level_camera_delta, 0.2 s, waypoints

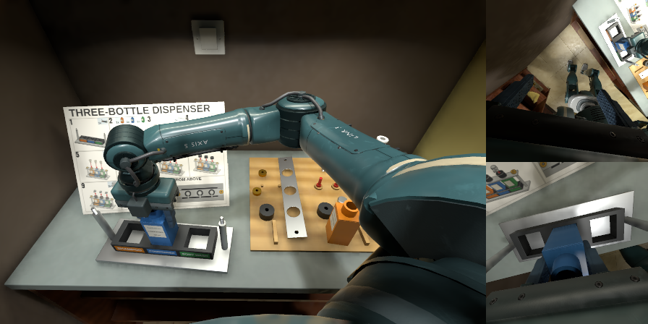R -190 436 297, 0 100 1, 100 0 -8, 50. L -381 7 17, 0 100 0, 82 0 58, 110. Base. Head -35 41. Camera 549, 0 66 75, 100 0 0

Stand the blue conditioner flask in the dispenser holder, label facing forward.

R500505500500500500495 B500500500 E501500
